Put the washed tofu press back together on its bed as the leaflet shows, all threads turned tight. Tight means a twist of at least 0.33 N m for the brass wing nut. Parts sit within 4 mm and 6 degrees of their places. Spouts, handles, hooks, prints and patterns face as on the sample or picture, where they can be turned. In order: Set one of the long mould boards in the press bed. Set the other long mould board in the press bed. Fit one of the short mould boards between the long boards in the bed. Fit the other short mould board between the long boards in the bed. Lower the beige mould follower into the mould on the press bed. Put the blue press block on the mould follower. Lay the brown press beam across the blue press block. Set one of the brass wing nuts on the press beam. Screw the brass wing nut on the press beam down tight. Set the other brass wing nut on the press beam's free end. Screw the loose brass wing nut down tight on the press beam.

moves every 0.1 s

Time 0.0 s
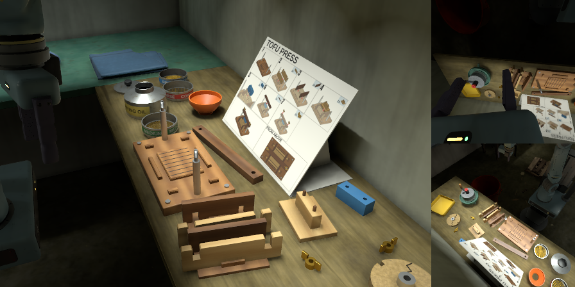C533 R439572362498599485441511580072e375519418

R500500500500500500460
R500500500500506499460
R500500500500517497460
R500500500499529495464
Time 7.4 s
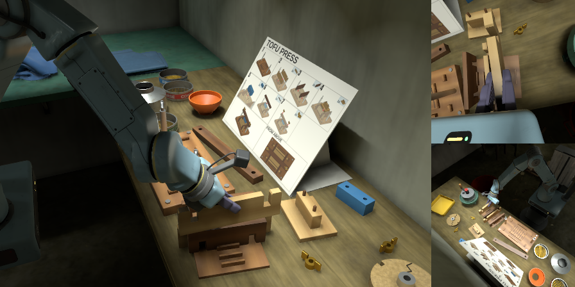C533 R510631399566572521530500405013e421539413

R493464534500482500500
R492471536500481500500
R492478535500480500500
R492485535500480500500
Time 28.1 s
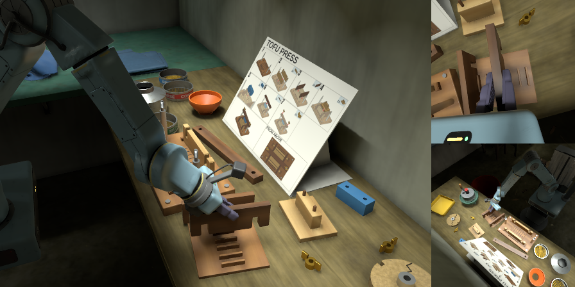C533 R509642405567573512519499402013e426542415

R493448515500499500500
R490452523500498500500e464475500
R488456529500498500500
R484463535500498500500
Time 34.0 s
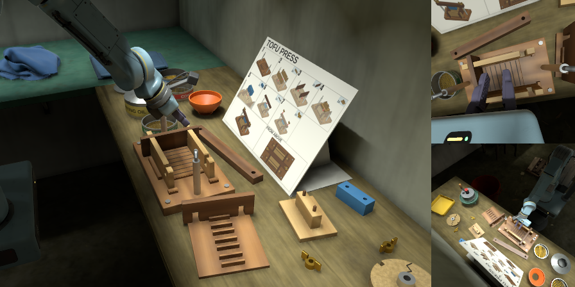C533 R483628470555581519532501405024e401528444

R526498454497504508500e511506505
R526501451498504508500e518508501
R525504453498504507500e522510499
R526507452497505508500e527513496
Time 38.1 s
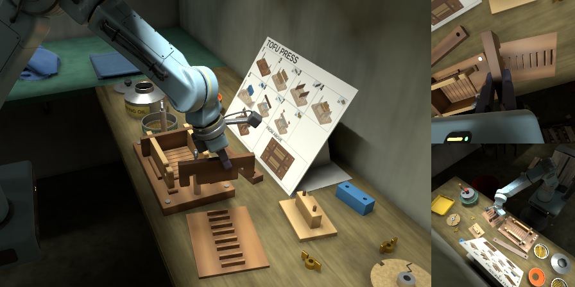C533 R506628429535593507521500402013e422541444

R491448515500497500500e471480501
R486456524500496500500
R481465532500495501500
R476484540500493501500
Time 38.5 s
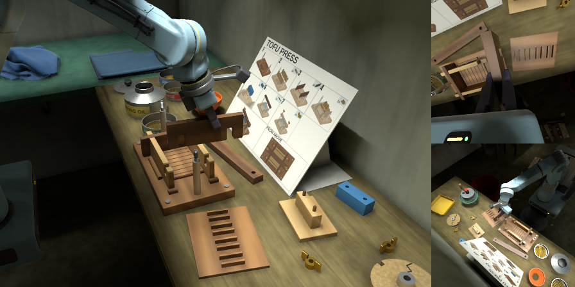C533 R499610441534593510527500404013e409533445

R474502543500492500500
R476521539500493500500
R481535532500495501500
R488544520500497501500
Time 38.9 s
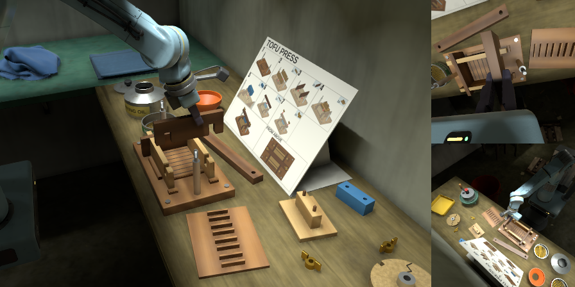C533 R490621457533594513536500407013e403531450

R493545512500498500500
R497535504501499500500
R498523501
R499511500
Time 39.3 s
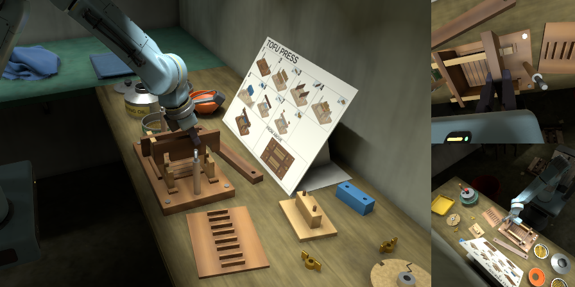C533 R489635459532594514537501407013e409535452

hold
hold
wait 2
R500502500
R500505500
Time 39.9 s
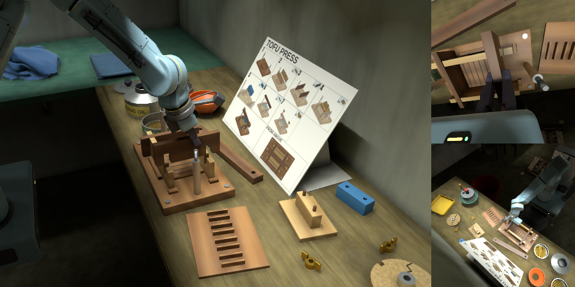C533 R489635459532594514537501407013e410535452

R500507500
R500507500
R500510500
R500513500
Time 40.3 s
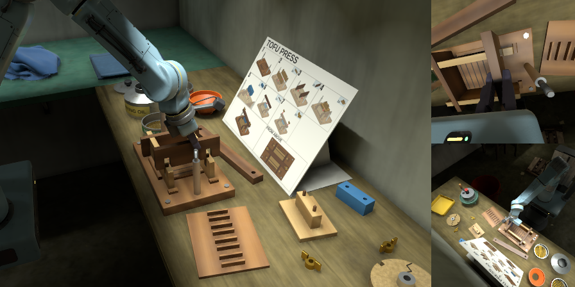C533 R489639459532594514537501407013e412537452

R500515500
R500515500
R500515500
R500515499
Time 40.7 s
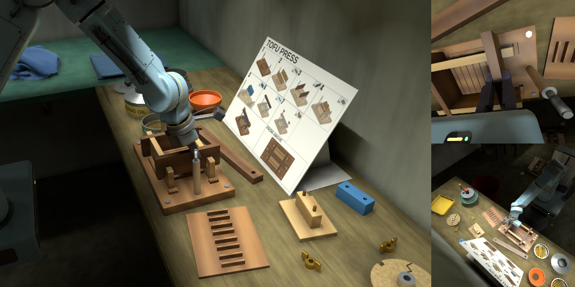C533 R489646459532594514537501407013e416539452

R499513500
R499511500
R500508500
R501506500
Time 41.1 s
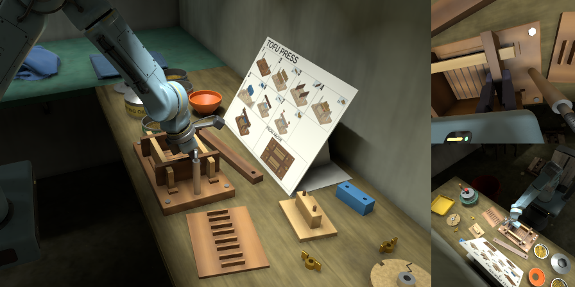C533 R489651459532594514537500407013e420541451

R500503500
hold
hold
R500500500500500500511
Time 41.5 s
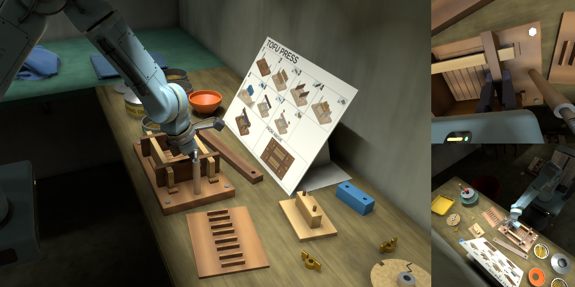C533 R489652459533594514537501407013e420542451

R501498499
R501493498
R502487497
R510477493500500499500
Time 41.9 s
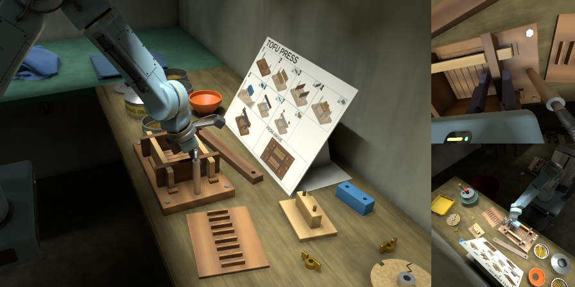C533 R489649458533593514537501407024e418540451

R520471488501501497500
R532473481502502494500e503497485
R542480475502503492500e513503479
R547488471502503492500e520509478
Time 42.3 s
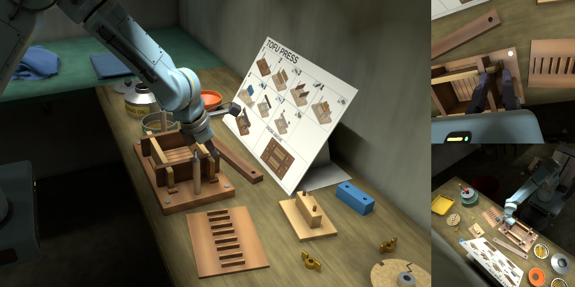C533 R502638450540590515535500406024e419539446

R548492471503503491540e523513478
R548496471503503491540e525515477
R548498471503503491540
R548500471503504491537
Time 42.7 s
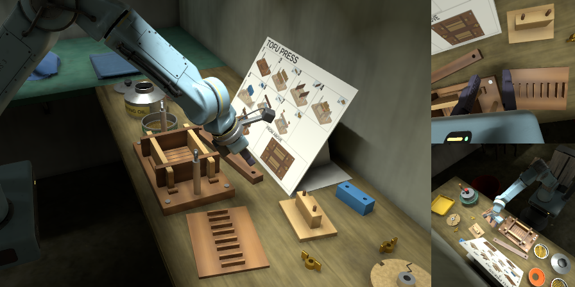C533 R523635437552584516530499405048e430546436

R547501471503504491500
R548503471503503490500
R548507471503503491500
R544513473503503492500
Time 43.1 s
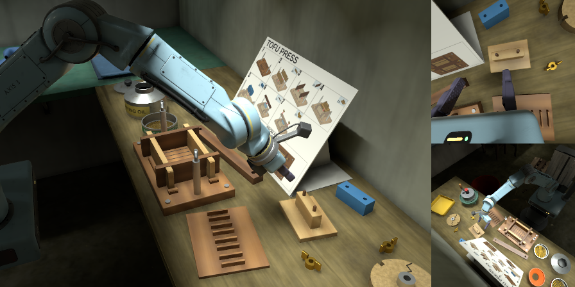C533 R544637424564576516525499403072e441557425

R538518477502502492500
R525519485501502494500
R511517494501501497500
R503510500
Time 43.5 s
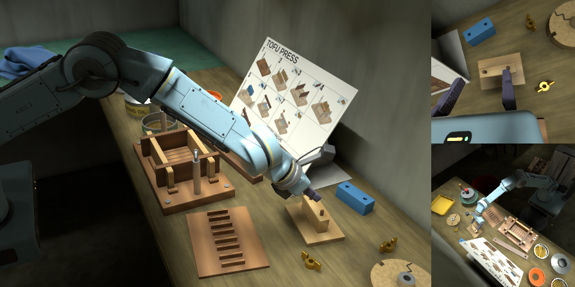C533 R555644417570570516523499403072e449569418

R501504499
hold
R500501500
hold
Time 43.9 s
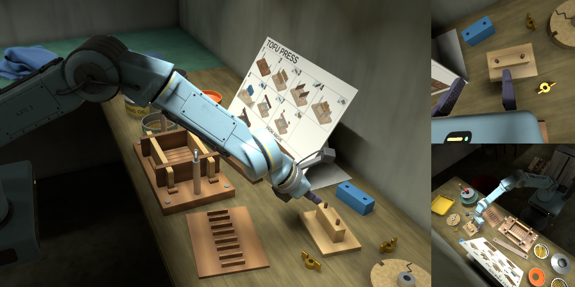C533 R555645417570570516523499403072e449569417

hold
hold
R503494497
R508488491
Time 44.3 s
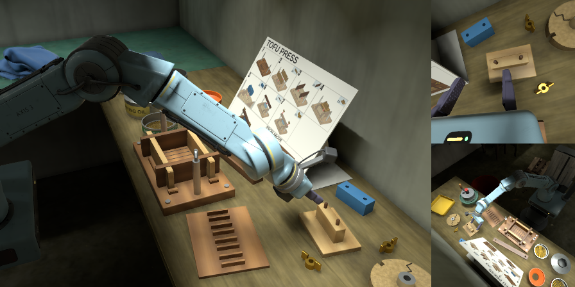C533 R556643416570570516523500403072e449569417

R518491481
R525500474500500499500
R521508478
R511510488
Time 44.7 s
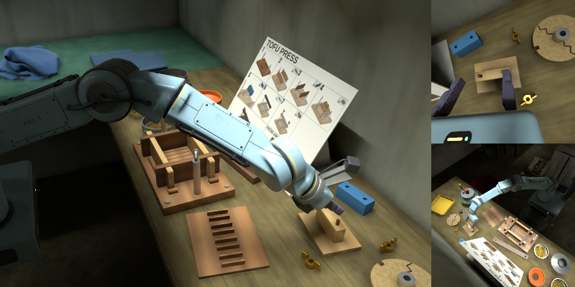C533 R564644407570569516523500403072e454579415

R504507495
hold
hold
R500500500
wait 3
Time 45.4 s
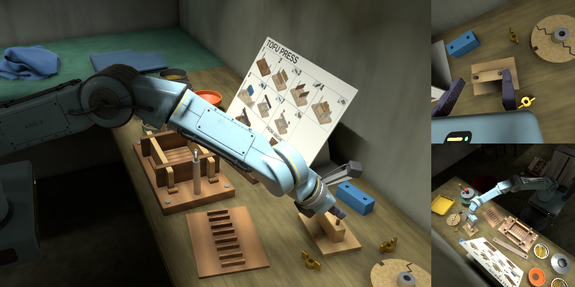C533 R565645406571569516523499403072e455581414

R503507503
R506514505
R506518505
R503515503
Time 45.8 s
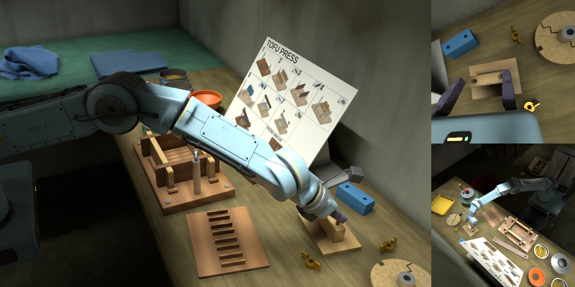C533 R567650407570569516523499403072e457586415

R500510502
R499505502
R500502501
hold
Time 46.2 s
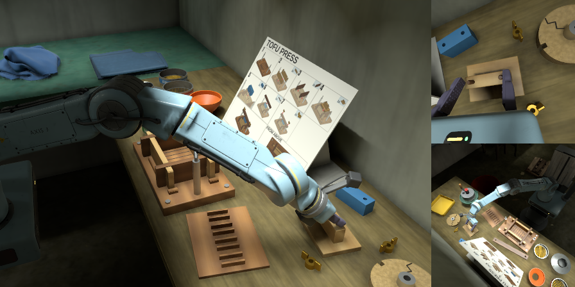C533 R567653408571569516523499403072e457587415

hold
R499500500500500500460
R500500500500500500460
R500500500500500500460
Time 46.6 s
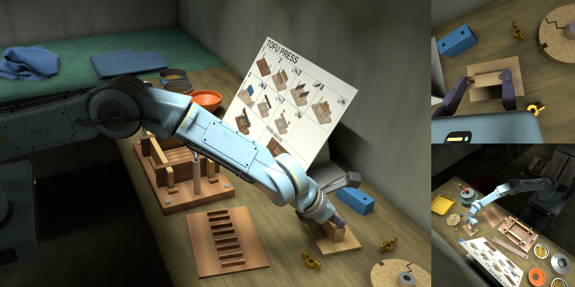C533 R567653408571569516523499403063e457587415

R500500500501500500490
R500500500501500500490
R500500500500500500490
hold
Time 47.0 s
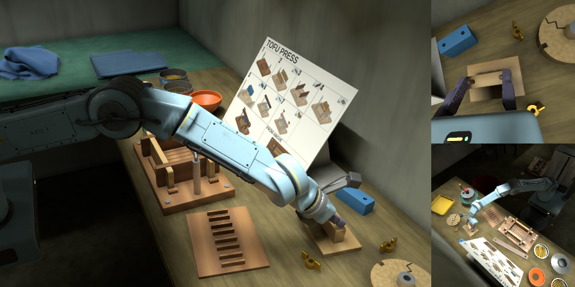C533 R567653408570569516523499403062e457587415

hold
R500490500
R499479501
R498464502
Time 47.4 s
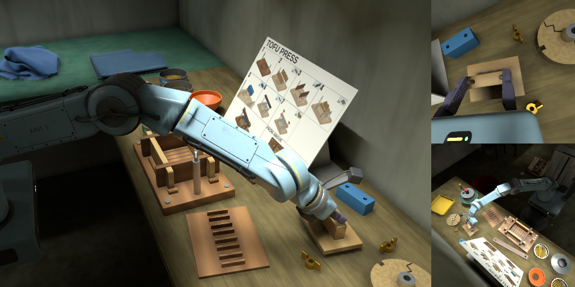C533 R567649408571569516523499403062e456585416

R495455503
R491450506
R486450509500499500500
R481451514
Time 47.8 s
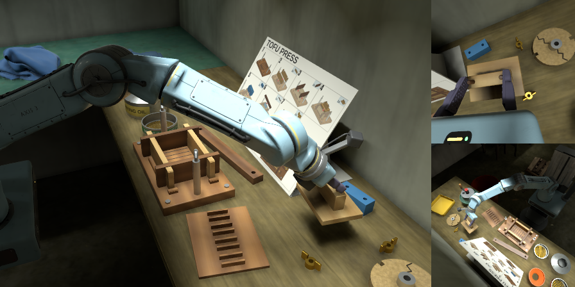C533 R563629411570569517524499403062e451571420

R475455518500499500500
R469461521500498500500
R465467524
R461474527500498501500e465461510
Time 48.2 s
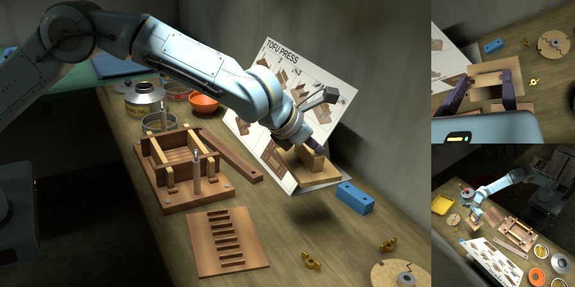C533 R550611420570569518526499403062e438553426

R458480529500498501500
R457486529500498500500
R457491530500497500500
R456495531
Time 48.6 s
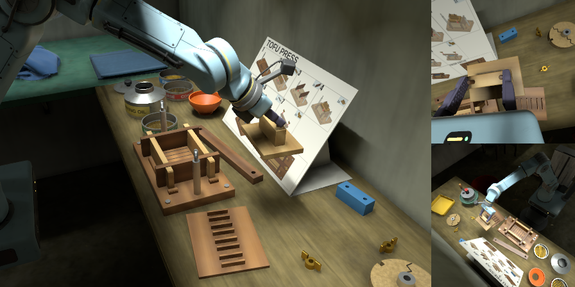C533 R532605433569569520529499404062e421538429

R455498531500498501500
R454500532500497501500
R456502530
R456505530500498500500
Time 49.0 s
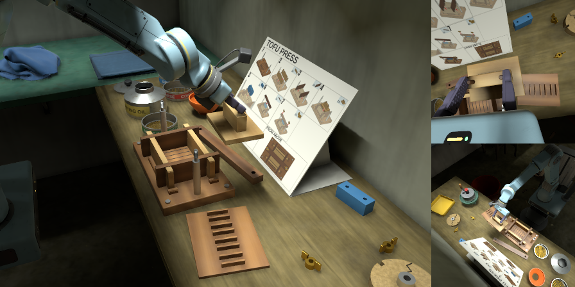C533 R512605446568570522532499405062e407529432

R457507530500497500500
R466507522
R478506513
R484506511501499501500
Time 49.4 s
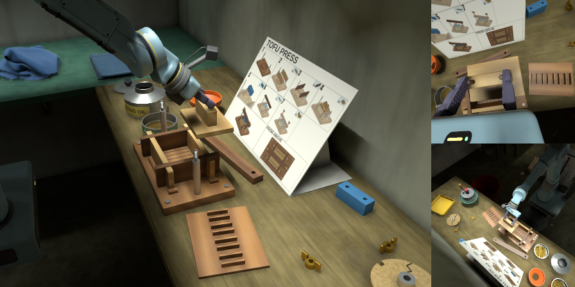C533 R498608456568569524534499406062e398525430

R484506511
R483506511500499500500
R485508510500499500500
R486509509
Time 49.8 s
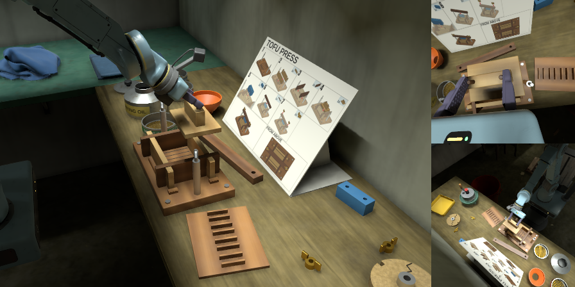C533 R491611461567570525536499407062e397525425

R488509508501499500500
R487509510e505502490
R487510510e504502496
R487515510e509504494
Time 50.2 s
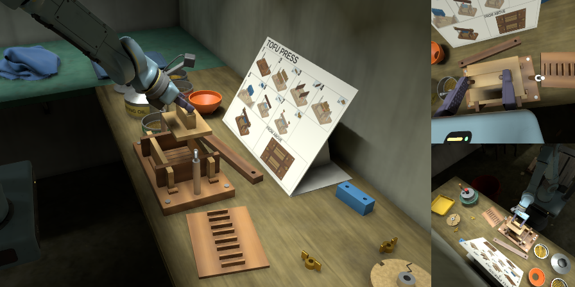C533 R485615465567570525536499407062e399526420

R486527509500499500500
R486534510501498500500
R492528506
R496519502
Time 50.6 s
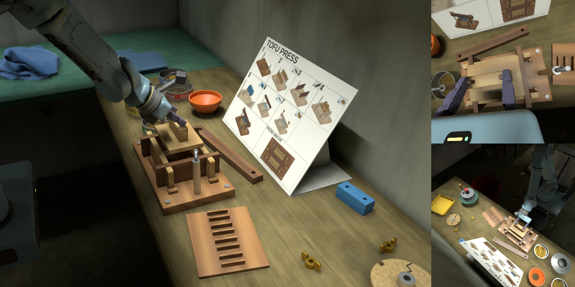C533 R480628469566570527538500407062e410531414

R499509500
hold
R499500500
hold
hold
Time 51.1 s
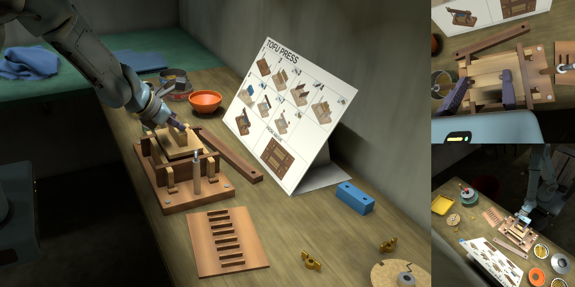C533 R480630469566570527538500407062e413533413

R500502500
R500505500499500499500
R500507500
R500508500
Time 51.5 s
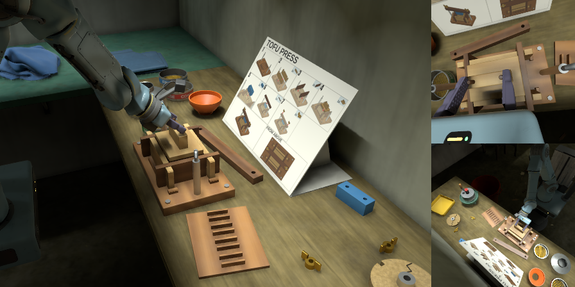C533 R480633469567570526538498407062e415534413

R500511500
R500514500
R500516500
R500516500
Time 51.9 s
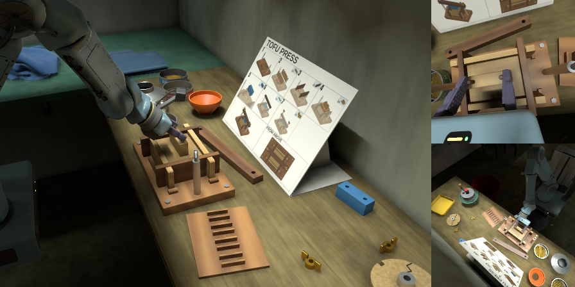C533 R480639469567570526538498407062e421539412

R499514500
R499512500
R499510500
R500507500
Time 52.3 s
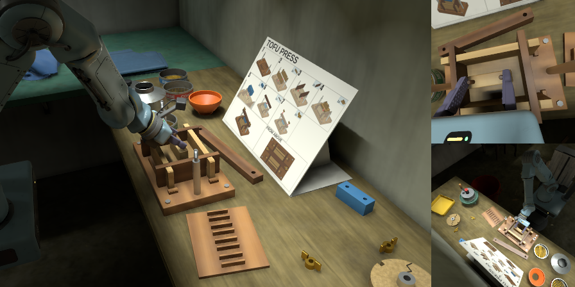C533 R480644469567570526538498408062e427543411

R500503500
hold
hold
R501500499500500500510
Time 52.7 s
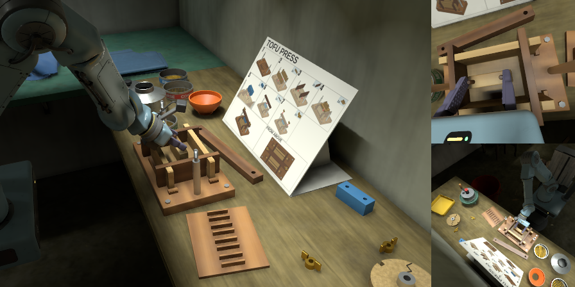C533 R480645469567570526538499407062e428544410

R501499498
R501494498
R500488499
R501476499
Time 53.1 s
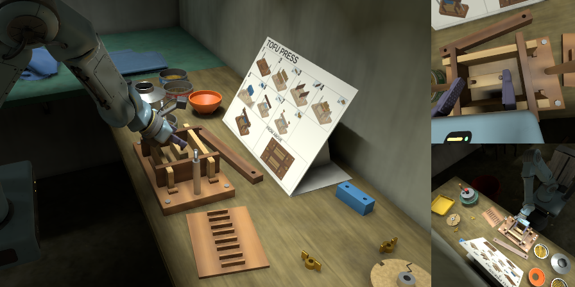C533 R480641468567570526538499407072e425542410

R504465498
R515461495500501498500
R529463492501501495500
R540471489502501494500
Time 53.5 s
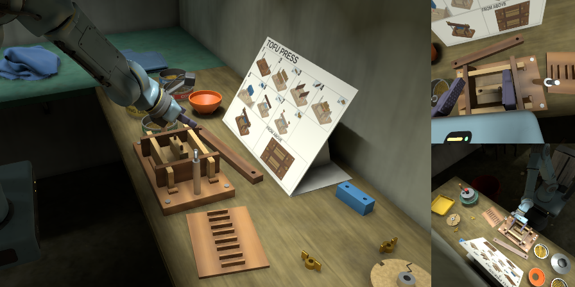C533 R489625465570566527537498407072e413533412

R546478486503501494500
R549485486503501493500
R550489485503502492500
R551492485503502492500
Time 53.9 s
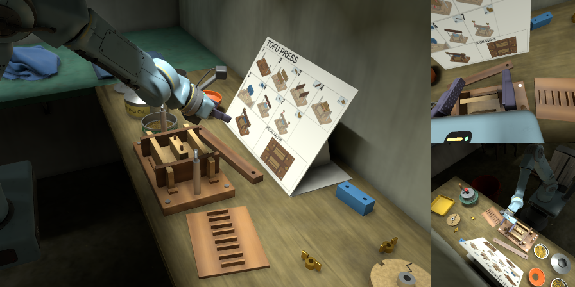C533 R511618459577557527535498406072e419538406

R552494485503502492500
R551496485503501492500
R550497485503501492460
R551498484503502492460
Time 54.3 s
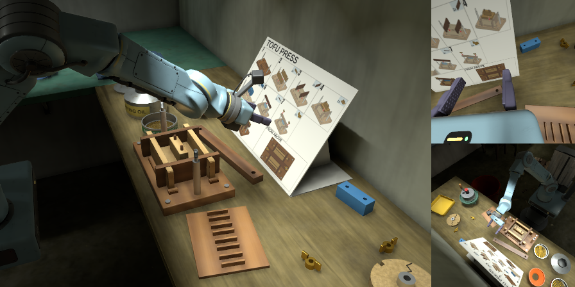C533 R533617452584547528532498405067e431550399

R550499486503502492460
R551501486503501492460
R550503485503501492460
R550506485503501492465
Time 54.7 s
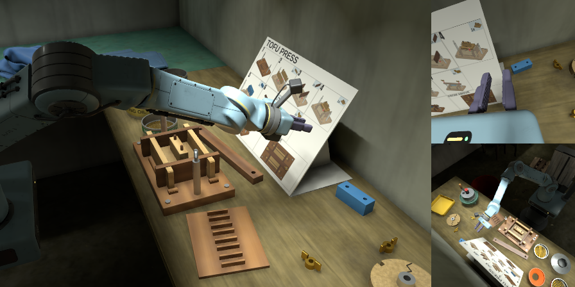C533 R556617445589535528530499405014e442566395

R550509486503501493500
R548514487503502493500
R546518487502502492500
R542525487502501493500
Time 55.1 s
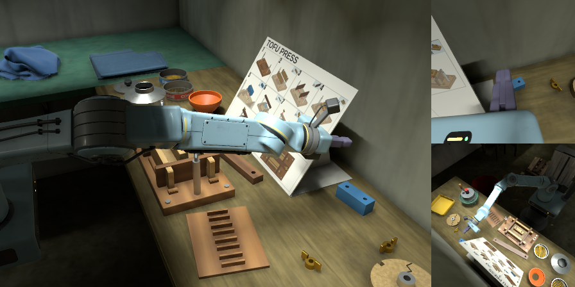C533 R576624438593525527528499404000e454588396

R537530489502501494500
R531539491502501495500
R523545494502501496500
R514548496
